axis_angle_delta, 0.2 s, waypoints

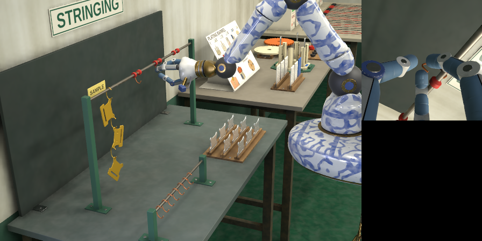R 690 117 328, 99 -1 -14, 14 0 99, 14, tips 0 -15 146, 13 7 146, -13 7 147. Base. Camera -136 1674 855, 40 -83 -38, -91 -42 -4

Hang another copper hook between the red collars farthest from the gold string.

position: -1.5 0.0 -0.1; rotation: 0.90 0.39 -0.19 0.1; gripper: 1.4; thumb: 0.0 0.0 0.0; index: 0.1 0.0 0.0; middle: 0.0 0.0 0.0
base: 0.0 0.0 0.0
